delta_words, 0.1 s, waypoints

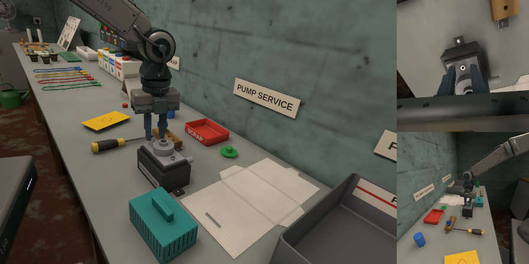R -86 291 527, 0 100 0, 89 0 46, 24. Base. Camera 400, 5 46 89, 100 -10 0

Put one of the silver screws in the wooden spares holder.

R down 11 tipaway 0 B501500500
